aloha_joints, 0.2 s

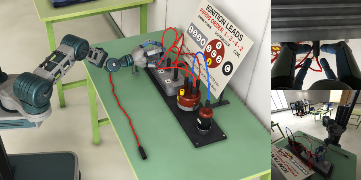R joints 49 -103 72 71 51 -44 -4, 724 283 126, 94 33 4, -26 64 73, 42, tips 0 -30 157, 31 0 157, 0 31 157, -31 0 158. Torso joints 526. Base. Camera 477 -1246 1204, 6 75 -65, 100 -8 0
[0.855, -1.793, 1.265, 1.246, 0.899, -0.764, -0.069, 0.26, 0.000, -0.030, 0.157, 0.031, 0.000, 0.157, 0.000, 0.031, 0.157, -0.031, 0.000, 0.158, 0.526, 0.000, 0.000, 0.000]

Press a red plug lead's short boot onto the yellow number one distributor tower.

[0.937, -1.911, 1.226, 1.328, 0.958, -0.757, -0.010, 0.18, 0.000, -0.023, 0.155, 0.020, 0.000, 0.153, 0.000, 0.020, 0.154, -0.020, 0.000, 0.154, 0.527, 0.000, 0.000, 0.000]
